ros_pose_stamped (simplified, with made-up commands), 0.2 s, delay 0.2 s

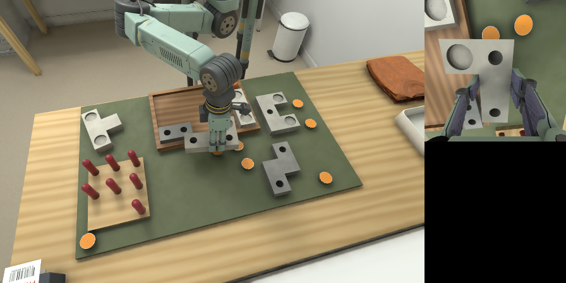R 718 5 101, 1 0 -100, 99 15 1, 53. Base. Camera 1104 -6 701, -53 0 -85, -4 100 3
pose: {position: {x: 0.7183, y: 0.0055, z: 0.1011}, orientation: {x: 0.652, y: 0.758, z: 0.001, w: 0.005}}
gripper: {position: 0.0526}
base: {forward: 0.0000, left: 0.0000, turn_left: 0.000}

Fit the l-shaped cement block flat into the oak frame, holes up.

pose: {position: {x: 0.6376, y: 0.0156, z: 0.1021}, orientation: {x: 0.602, y: 0.798, z: -0.002, w: 0.000}}
gripper: {position: 0.0406}
